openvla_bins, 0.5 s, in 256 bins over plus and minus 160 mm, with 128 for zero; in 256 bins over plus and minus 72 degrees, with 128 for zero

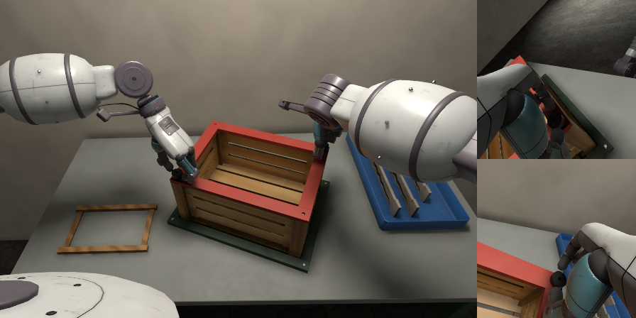R 234 -31 831, 4 72 69, 52 -61 60, 20, tips 24 30 134, 25 87 136, 9 54 92. L -153 39 782, 1 71 70, -80 -41 43, 21, tips 25 -30 133, 25 -87 135, 9 -54 91. Base. Camera 764, -3 -71 -71

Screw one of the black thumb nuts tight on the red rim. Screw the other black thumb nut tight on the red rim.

128 126 129 126 79 79 42 128 128 128 128 128 128 128 128 128 126 127 128 126 79 80 44 128 128 128 128 128 128 128 128 128 128 128 128
